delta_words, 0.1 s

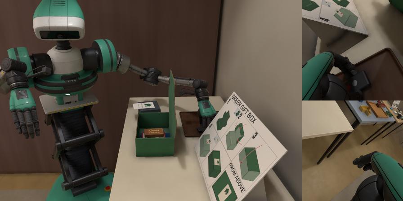R -421 412 749, -1 100 -1, 51 0 -86, 96, tips 15 -12 123, 21 106 124, 4 106 125, -13 107 122, -28 104 102. L 253 603 1053, 4 100 -1, -17 1 99, 30, tips 15 -24 124, 24 -69 125, 7 -69 125, -10 -40 58, -21 -40 53. Base. Camera 626, -1 39 92, 100 1 0

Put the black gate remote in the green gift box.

R right 0 tipaway 0 L left 1 up 33 tipaway 0 close 15t503468488i498516495m499515494r499499499l500499499
